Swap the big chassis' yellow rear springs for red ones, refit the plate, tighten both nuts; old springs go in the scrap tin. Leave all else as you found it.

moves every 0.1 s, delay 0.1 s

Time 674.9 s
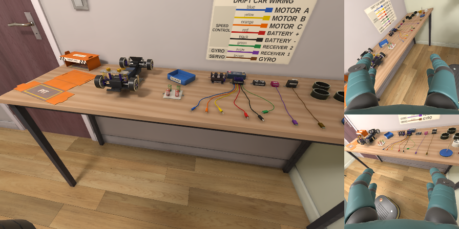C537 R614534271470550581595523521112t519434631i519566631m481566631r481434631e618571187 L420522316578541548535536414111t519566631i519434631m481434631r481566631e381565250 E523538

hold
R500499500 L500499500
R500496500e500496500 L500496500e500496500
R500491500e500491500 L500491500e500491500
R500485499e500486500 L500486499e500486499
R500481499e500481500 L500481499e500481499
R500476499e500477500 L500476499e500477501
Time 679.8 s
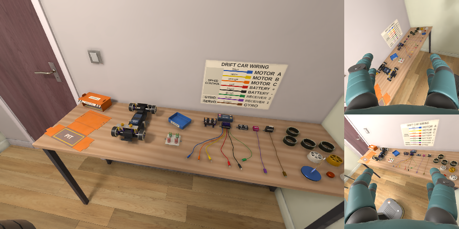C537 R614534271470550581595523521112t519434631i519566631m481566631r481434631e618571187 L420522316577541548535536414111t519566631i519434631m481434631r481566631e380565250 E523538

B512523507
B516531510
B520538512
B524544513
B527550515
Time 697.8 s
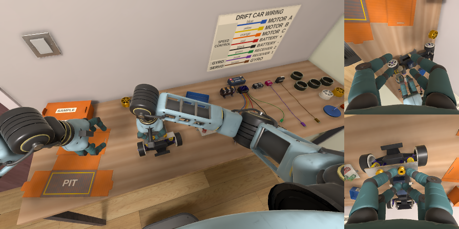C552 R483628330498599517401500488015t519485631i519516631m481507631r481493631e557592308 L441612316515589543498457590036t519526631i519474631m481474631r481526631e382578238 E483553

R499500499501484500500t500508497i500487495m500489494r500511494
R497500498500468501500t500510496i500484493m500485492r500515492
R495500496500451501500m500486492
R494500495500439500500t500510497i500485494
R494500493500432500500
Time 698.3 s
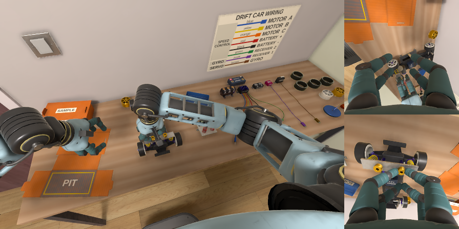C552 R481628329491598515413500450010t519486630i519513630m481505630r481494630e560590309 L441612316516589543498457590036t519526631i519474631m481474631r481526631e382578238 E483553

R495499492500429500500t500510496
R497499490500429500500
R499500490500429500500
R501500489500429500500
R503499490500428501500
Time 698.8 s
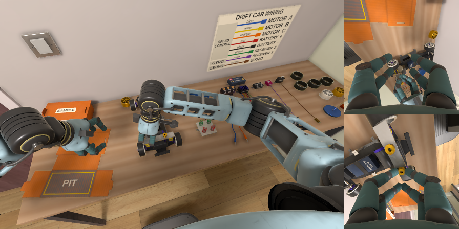C552 R479628325483599501498500400010t519487630i519513630m481505630r481494630e563584312 L441612316515589543498457590036t519526631i519474631m481474631r481526631e382578238 E483553

R505500490500428500500
R506500491500429500500
R508500493500429500500
R509499494500429500500
R510499496500429500500
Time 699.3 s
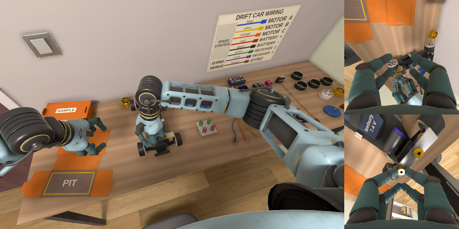C552 R481628322491599486586500449010t519487630i519513630m481505630r481494630e562578316 L441612316515589543498457590036t519526631i519474631m481474631r481526631e382578238 E483553

R510500498500429500500
R510500500499428500500
R510500502499429500500
R509499503500433500500
R507500504500439500500
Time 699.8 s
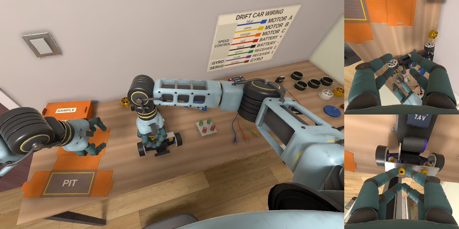C552 R486628322509598485587500549010t519487630i519513631m481505630r481494630e557573318 L441612316515589543498457590036t519526631i519474631m481474631r481526631e382578238 E483553

R506500504500451500500
R504499503500465500500t500507498i500488495m500490495r500511495
R502499500500487500500t500502499i500496498m500496498r500504498
R500499498500508500500t500499500i500501500m500501500r500499500
R499498496500531500500t500497500i500503500m500503500r500497500e502509497
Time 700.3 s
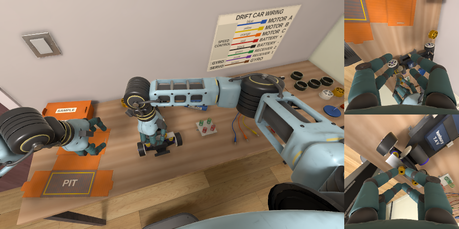C552 R487628323515599492548500588012t519486630i519514631m481506630r481494630e555569319 L441612316515589543498457590036t519526631i519474631m481474631r481526631e382578238 E483553

R497497494500547500500t500495500i500504500m500505500r500495500
R495498494500559500500t500493500i500506500m500511500r500489500
R493498494500566500500t500497500i500503500r500490500
R492499496500570501500r500492500
R492499498500571500500t500501500m500504500
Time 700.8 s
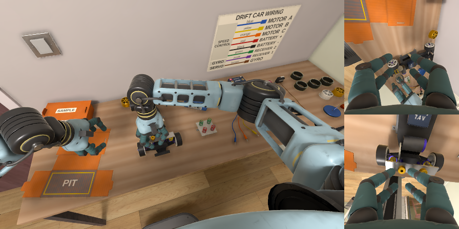C552 R485627321505598484595500531024t519480630i519520631m481517630r481483631e557574318 L441612316515589543498457590036t519526631i519474631m481474631r481526631e382578238 E483553

R492500500500571500500t500500501
R492500502500571500500m500501501
R492499504500572500500
R493500505500572500500
R495499506500572500500
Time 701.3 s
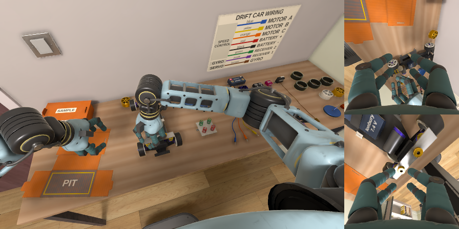C552 R480627322488599487574500433024t519480631i519520631m481519631r481481631e562578316 L441612316516589543498457590036t519526631i519474631m481474631r481526631e382578238 E483553

R497500508500572500500
R499499508500571500500
R500500509500571501500
R502499508500571500500e496515492
R504500508500572500500t500505500i500495500m500494500r500504500
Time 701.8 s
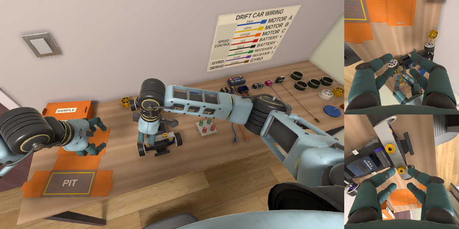C552 R479627326483598504478500402024t519480631i519520631m481519631r481481631e564583313 L441612316515589543498457590036t519526631i519474631m481474631r481526631e382578238 E483553

R506500507500572500500
R508502505501571500500t500505500i500495500m500494500
R508502503501564500500t500505500i500495500m500494500r500504501
R507502502501554500500t500500499i500495500m500494499r500504500
R505501500500535500500t500500499i500501500m500494499r500505500
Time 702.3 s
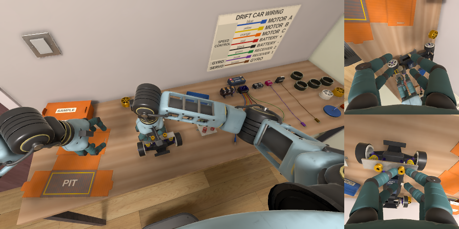C552 R482628329494598516405500467013t519486632i519514631m481512631r481485631e560589309 L441612316515589543498457590036t519526631i519474631m481474631r481526631e382578238 E483553

R503501500i500501500m500494500r500505500
Rt500500501r500505500
Rm500497500r500505500
Rr500505500
R501500499500497500500t500503499i500497499m500497499r500502499
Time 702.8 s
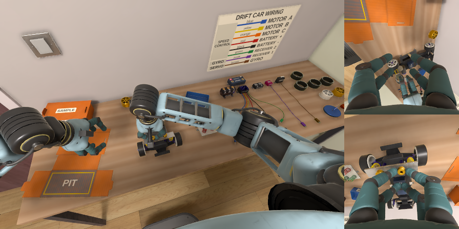C552 R483628330498598517401500489015t519484632i519515631m481506631r481491631e558591308 L441612316515589543498457590036t519526631i519474631m481474631r481526631e382578238 E483553

R499500498500484500500t500507497i500490497m500490496r500508496
R497500498500468500500t500510496i500485494m500485493r500513493
R495500496500450500500t500510496i500485494m500485492r500514493
R494499495500438500500
R494499493500432500500m500486493
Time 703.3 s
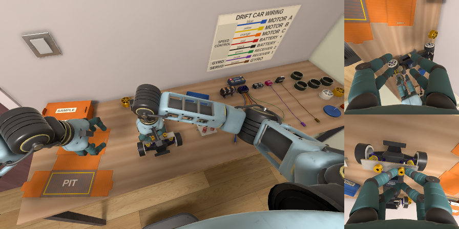C552 R481628329492599515413500451010t519486631i519513631m481504631r481493631e560589309 L441612316515589543498457590036t519526631i519474631m481474631r481526631e382578238 E483553

R495499492500429501500
R497499490500429501500
R499499490500428501500
R501499489500429500500
R502499490500428500500
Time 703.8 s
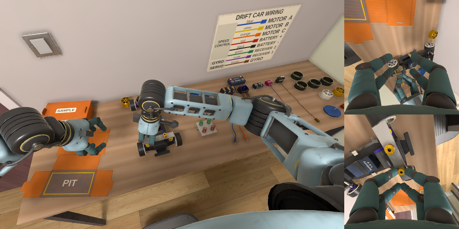C552 R479628325483598500498500400010t519486631i519513631m481504631r481493631e564583313 L441612316515589543498457590036t519526631i519474631m481474631r481526631e382578238 E483553

R504499490500429500500
R506499491500428500500
R508499493500428500500
R509499494500428500500
R509499496500429500500
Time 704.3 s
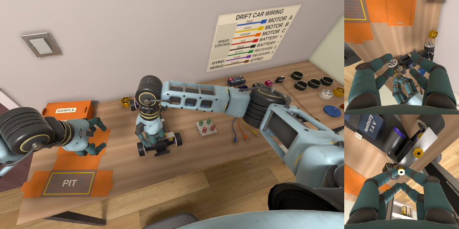C552 R481628322491599485586500449010t519486631i519513631m481504631r481493631e562578316 L441612316515589543498457590036t519526631i519474631m481474631r481526631e382578238 E483553

R510500498500429500500
R510500500500428500500
R510499501500429500500
R508499503500432500500
R507499504500438500500
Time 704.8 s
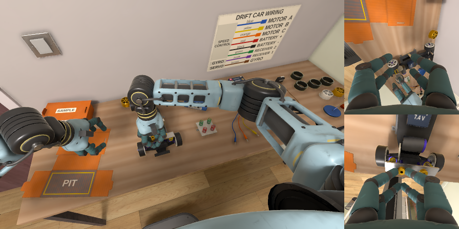C552 R486628321509599485587500549010t519487631i519513631m481504631r481493631e557573318 L441612316515589543498457590036t519526631i519474631m481474631r481526631e382578238 E483553

R505499504500450500500
R504499502500465500500t500506498i500489496m500490495r500510496
R502499500500488500500t500502500i500496499m500497499r500503499
R501499498500509500500t500499500i500501500m500501500r500499500
R499498495500531500500t500497500i500503500m500503500r500497500
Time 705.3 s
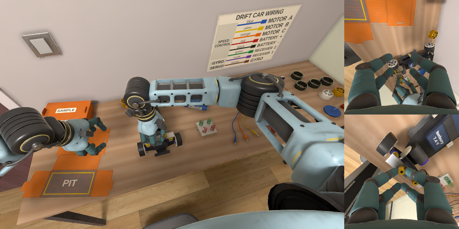C552 R487628323515599492548500587012t519486631i519514632m481505631r481492631e555569319 L441612316515589543498457590036t519526631i519474631m481474631r481526631e382578238 E483553

R497498494500546500500t500495500i500504500m500505500r500495500
R495497494500559500500t500492500i500507500m500514500r500490500e506513496
R493498495500566501500t500497500i500505499
R492499497500570501500i500501500
R492500498500571500500i500499500
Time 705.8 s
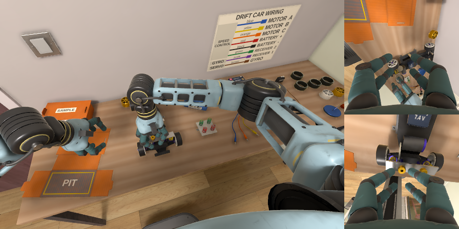C552 R485627321505599484595500531025t519480631i519521631m481517631r481482631e557573318 L441611316516589543498457590036t519526631i519474631m481474631r481526631e382578238 E483553

R492500500500571500500
R492499501500571500500
R493499503500571500500
R493499505500571500500
R495500507500571501500
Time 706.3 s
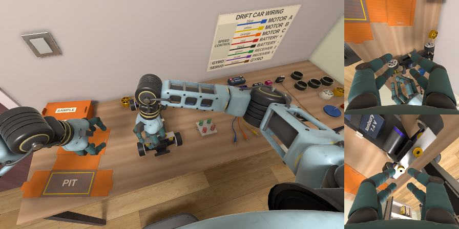C552 R481627322489599487574500433023t519481631i519520631m481520631r481481631e562577316 L441611316516589543498457590036t519526631i519474631m481474631r481526631e382578238 E483553

R497500508500572501500
R499500508500572501500
R500499508500572500500
R502499508500571500500
R503499508500571500500t500504500i500494500m500494500r500506500
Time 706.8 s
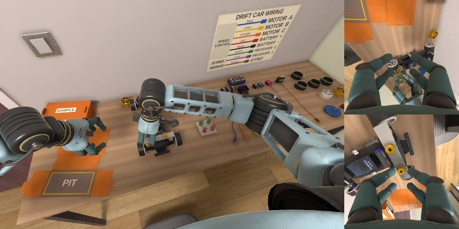C552 R479627326483598504478500402023t519481631i519520631m481520631r481481631e564582314 L441611316515589543498457590036t519526631i519474631m481474631r481526631e382578238 E483553

R506501507500571500500e490516491
R508502506500570500500t500505500i500494500m500494500r500506500
R508502504500564500500t500505501i500494500m500494500r500506500
R507502502501554500500t500499500i500497500m500494500r500506500
R505501501501535500500t500499500i500499500m500494500r500506500
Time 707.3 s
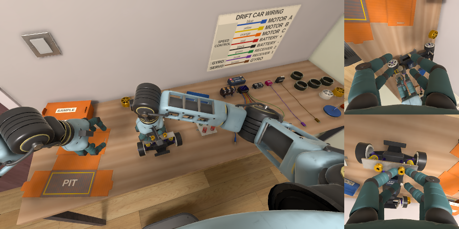C552 R482627329494599516406500466012t519485632i519514632m481512631r481488631e560588310 L441611316515589543498457590036t519526631i519474631m481474631r481526631e382578238 E483553

Rm500494499r500506499
Rt500503499i500496498m500498499r500502499
R501501500500501500500t500506498i500491497m500494497r500506497
Rt500509497i500486495m500490495r500510495
R501500499t500510497i500484494m500488494r500512494
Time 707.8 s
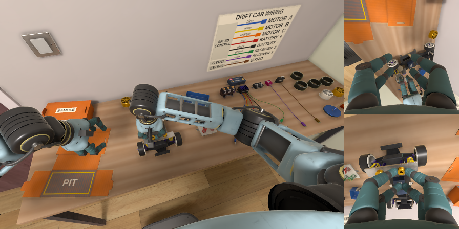C552 R483628330498598517401500488011t519485631i519513631m481507630r481494630e558590309 L441611316515589543498457590036t519526631i519474631m481474631r481526631e382578238 E483553

R501500499500497500500i500485494
R500500499500484500500
R497500498500468500500
R495500497500451500500
R494500495500439501500
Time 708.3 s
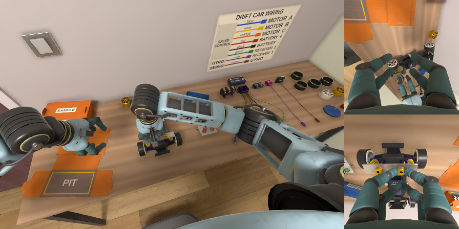C552 R482628329495599516406500467010t519486631i519512631m481506630r481494630e559589310 L441611316516589543498457590036t519526631i519474631m481474631r481526631e382578238 E483553

R495500493500432501500
R496500492500429501500
R497500491500428500500
R499500490500428500500
R501500490500429500500
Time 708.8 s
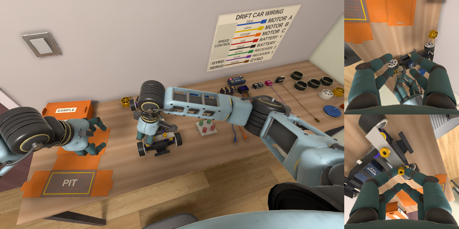C552 R479628326483599502488500401010t519486631i519512631m481506630r481494630e564582313 L441611316515589543498457590036t519526631i519474631m481474631r481526631e382578238 E483553

R503500490500429501500
R504500491500429501500
R506500492500428501500
R507500493500428500500
R508500494500428500500
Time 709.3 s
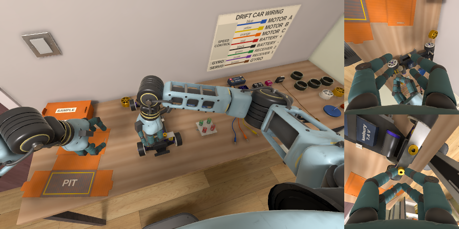C552 R481628322488599487573500432010t519486631i519512631m481506630r481494630e563578316 L441611316515589543498457590036t519526631i519474631m481474631r481526631e382578238 E483553

R509500496500428500500
R510500498500429500500
R510500500500429500500
R510500501500429500500
R508500503500432500500
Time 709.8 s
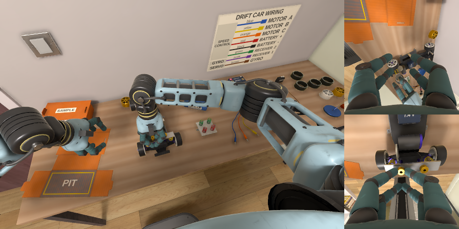C552 R485628321505599484595500530010t519486631i519512631m481506630r481494630e558573318 L441611316515589543498457590036t519526631i519474631m481474631r481526631e382578238 E483553

R507500504500438500500
R505500503500451500500
R504500502500465500500t500506497i500489495m500492496r500508496
R502500500500487500500t500502499i500496499m500497499r500503499
R501499498500508500500t500499500i500501500m500501500r500499500
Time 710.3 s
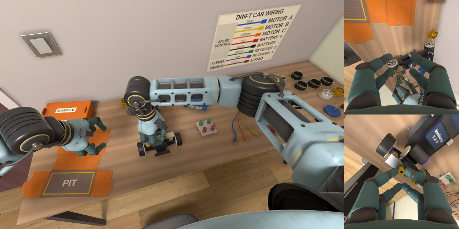C552 R487628323515599492548500588011t519486631i519513632m481506630r481494630e555569319 L441611316515589543498457590036t519526631i519474631m481474631r481526631e382578238 E483553

R499498495500530500500t500496500i500503500m500503500r500497500
R497498494500546500500t500495501i500504500m500505500r500495500
R495498494500559500500t500493500i500506499m500511500r500489500
R493498495500566500500t500497500i500504499
R492499496500570501500r500492501
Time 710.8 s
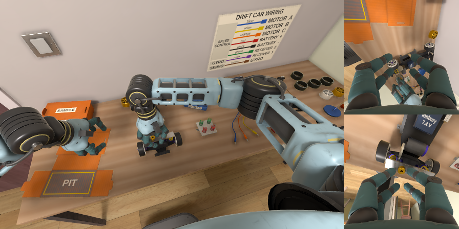C552 R486627321509599486587500550023t519480631i519519631m481514631r481486630e556571319 L441611316515589543498457590036t519526631i519474631m481474631r481526631e382578238 E483553

R492499498500571501500e511515494
R492500500500571501500i500499500
R492499502499571500500i500499500m500501501r500499500
R492500503499571500500
R493499505500571500500
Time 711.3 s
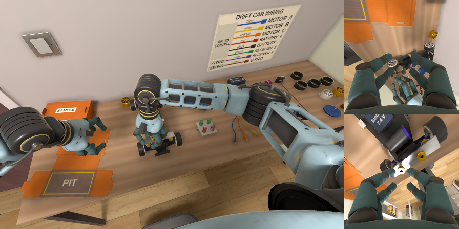C552 R481627322491599485587500450024t519480631i519520631m481519631r481481631e561576317 L441611316515589543498457590036t519526631i519474631m481474631r481526631e382578238 E483553

R495500506500571500500
R497499508500571500500
R499500508500571500500
R500499509500571500500
R502500509500571500500
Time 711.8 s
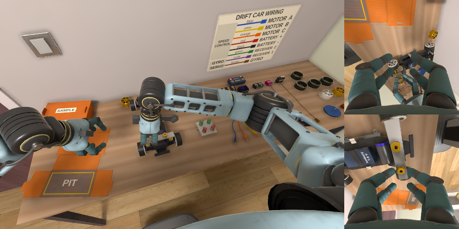C552 R479627325483599500500500400024t519480631i519519631m481519631r481481631e564580314 L441611316515589543498457590036t519526631i519474631m481474631r481526631e382578238 E483553

R504500508500571501500t500505500i500495500m500494500r500505500
R506501507501572500500
R508501505501570500500t500505500i500495500m500494500r500505500
R507501503500564500500t499505500i500495500m500494500r500505500
R507502502500554500500t499505500i500495500m500494500r500505500
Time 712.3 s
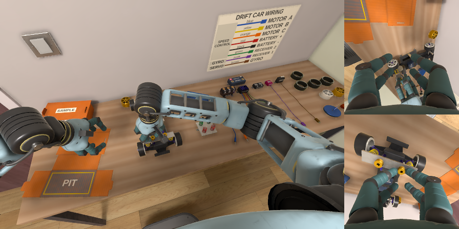C552 R481627329491598515414500449014t519485631i519515631m481513632r481486631e561586312 L441611316515589543498457590036t519526631i519474631m481474631r481526631e382578238 E483553

R505502501500535500500t499500500i500501500m500494500r500505500
Ri500501500m500494500r500505500
Rt501499499r500505500
Rr500505500
Rt501504499i500494498m500495497r500504498
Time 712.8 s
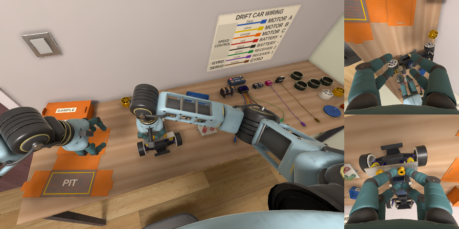C552 R483628330498599517401500487014t519485631i519515631m481506632r481492632e558589310 L441611316515589543498457590036t519526631i519474631m481474631r481526631e382578238 E483553

R501500499500498500500t500508498i500489496m500490495r500508496
R499500499500485500500t500510496i500485494m500486492r500512493
R497500498500468500500
R494499497500450500500t500509497
R494499495500438501500
R494499493500432501500
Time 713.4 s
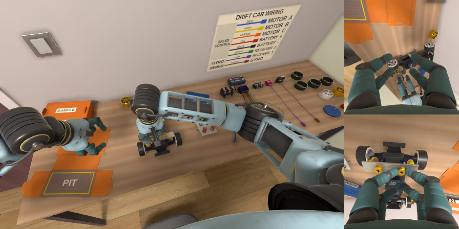C552 R482628329493599516409500458010t519487630i519513631m481504630r481493630e560587311 L441611316515589543498457590036t519526631i519474631m481474631r481526631e382578238 E483553

R495500491500430501500
R497500490500429500500
R499500490500429500500
R501499490500429500500
R502499490500429501500
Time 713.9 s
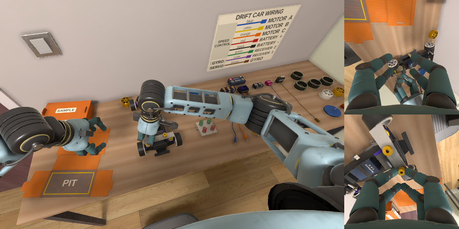C552 R479628326483599502489500401010t519487631i519513631m481504630r481493630e564581314 L441611316515589543498457590036t519526631i519474631m481474631r481526631e382578238 E483553

R504499490500429501500
R506500491500429500500
R508500493500428500500i501487494
R509500494500428500500i501487494
R510499496500429500500i502487494
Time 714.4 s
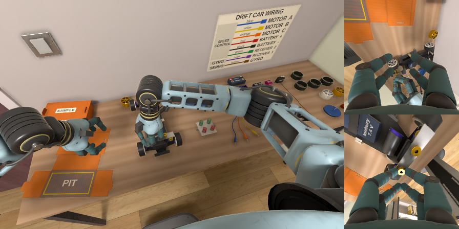C552 R481628322490599486580500441010t519487631i519513631m481504630r481493630e562576316 L441611316515589543498457590036t519526631i519474631m481474631r481526631e382578238 E483553

R510499498500429500500i502486495
R510499500500429500500i502486495
R510500502500429500500i502486494
R509500503500433500500i502486494
R508500504500439500500i502486494
